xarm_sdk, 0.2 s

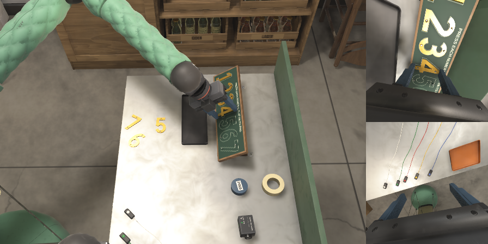R 635 -199 179, 0 0 -100, 0 -100 0, 110. L 895 368 59, 57 5 -82, 82 8 57, 59. Camera 852 -358 1071, -7 55 -83, 100 8 -3
right.set_servo_cartesian([635.3, -199.1, 178.6, 179.9, 0.1, 0.0])
right.set_gripper_position(850)
left.set_servo_cartesian([894.6, 368.4, 59.5, 145.1, 0.4, 95.2])
left.set_gripper_position(459)

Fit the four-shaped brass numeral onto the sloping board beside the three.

right.set_servo_cartesian([635.2, -199.0, 178.7, 180.0, 0.1, 0.0])
left.set_servo_cartesian([894.8, 368.4, 59.6, 145.1, 0.3, 95.2])
left.set_gripper_position(560)
